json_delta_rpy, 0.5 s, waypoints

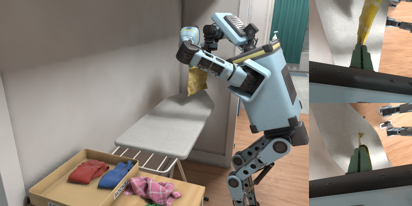R 408 -122 1171, -1 1 -100, -100 8 1, 2. L 432 117 1171, 1 0 -100, -100 8 -1, 2. Base. Camera -228 1582 1466, 51 -80 -33, -84 -54 -1

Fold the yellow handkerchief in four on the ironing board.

{"right": {"position": {"x": 0.0, "y": 0.2, "z": 0.1}, "rotation": {"roll": -0.1, "pitch": 0.0, "yaw": 0.0}, "grip": 0.05}, "left": {"position": {"x": 0.0, "y": 0.7, "z": 0.0}, "rotation": {"roll": 0.1, "pitch": 0.0, "yaw": 0.0}, "grip": 0.03}, "base": {"forward": -7.6, "left": 59.4, "turn_left": 2.6}}
